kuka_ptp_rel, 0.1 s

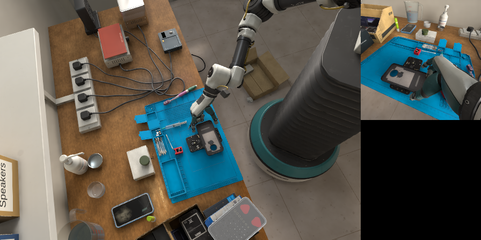R joints -23 50 101 21 -28 80, 410 -456 34, 36 39 -85, 73 -68 0, 59, tips 15 -4 125, 15 97 126, 7 43 74, -10 40 66, -21 39 59. Torso joints 348. Camera 760 -298 991, -31 -25 -92, -46 88 -8

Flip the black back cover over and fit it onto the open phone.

PTP_REL {A1 0.19, A2 -0.50, A3 -0.64, A4 0.31, A5 0.39, A6 -0.88}
GRIP(59.0)
